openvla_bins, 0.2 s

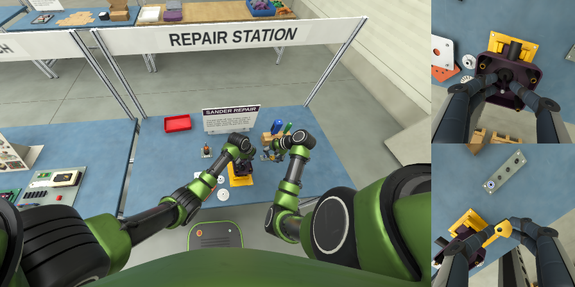R 317 78 858, 2 54 84, 87 40 -28, 21, tips 0 -21 145, 12 18 147, -12 17 146. L 153 115 877, -7 61 79, 96 -18 22, 20, tips 0 19 145, 12 -18 146, -12 -18 146. Base. Head -4 58. Camera 944, 0 -53 -85

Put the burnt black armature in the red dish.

128 128 128 128 128 128 13 128 128 128 128 128 128 128 128 128 128 128 128 128 128 128 24 128 124 128 128 131 128 128 132 128 128 128 128 128 128
